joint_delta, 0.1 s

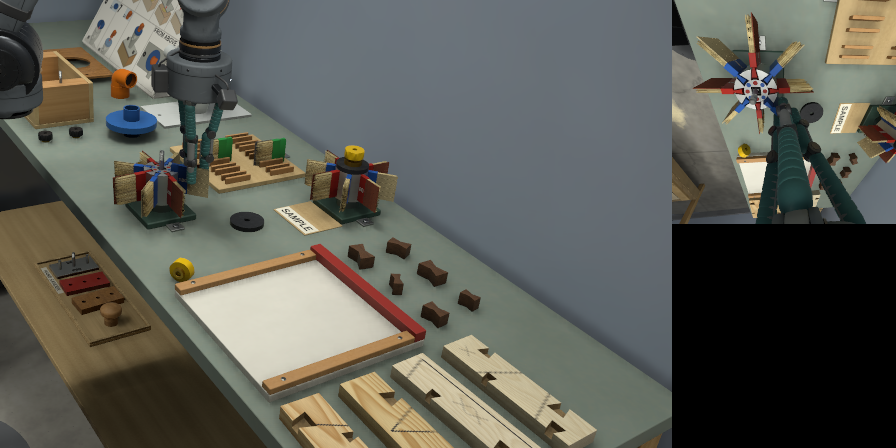R joints 31 -9 15 125 -12 47 -168, 458 -186 85, 0 0 -100, 72 70 0, 14. Torso joints 710. Base. Camera -134 -1292 685, 56 68 -47, 81 -58 12

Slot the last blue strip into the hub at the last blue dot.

R500501516514511462511494 B500500500
